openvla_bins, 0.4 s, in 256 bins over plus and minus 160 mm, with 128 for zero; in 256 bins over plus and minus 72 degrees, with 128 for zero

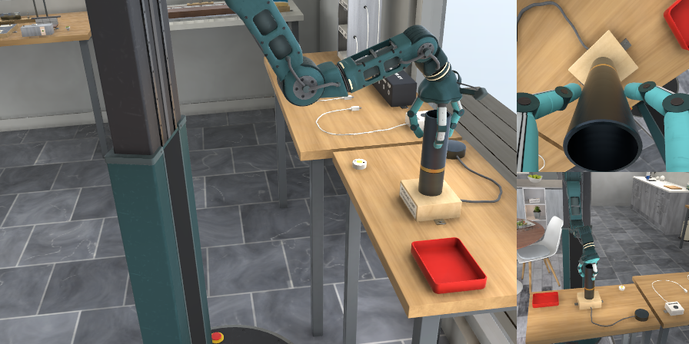R 419 -87 1345, 5 88 48, -91 24 -33, 57, tips 0 -37 152, 33 19 153, -31 18 152. Base. Camera 1579, -5 -88 -47

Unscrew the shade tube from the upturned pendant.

128 128 128 125 85 105 67 128 132 127 124 126 127 133 125 126 128 128 128
